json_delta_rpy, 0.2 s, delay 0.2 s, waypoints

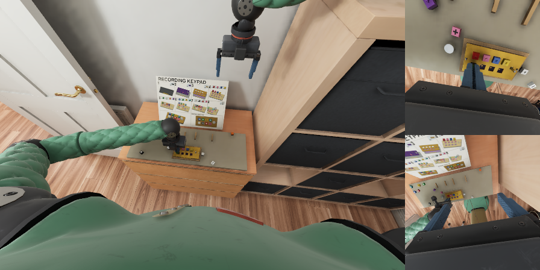R 637 -61 460, 0 0 -100, 0 -100 0, 110. L 500 187 60, 0 0 -100, -2 -100 0, 4. Camera 133 9 804, 54 5 -84, 10 -100 0

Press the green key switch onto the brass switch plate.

{"right": {"position": {"x": -0.3, "y": -0.4, "z": 0.1}, "rotation": {"roll": 0.1, "pitch": -0.1, "yaw": 0.0}}, "left": {"position": {"x": 0.2, "y": -2.2, "z": -0.4}, "rotation": {"roll": 0.2, "pitch": -0.1, "yaw": 0.5}, "grip": 0.00}}
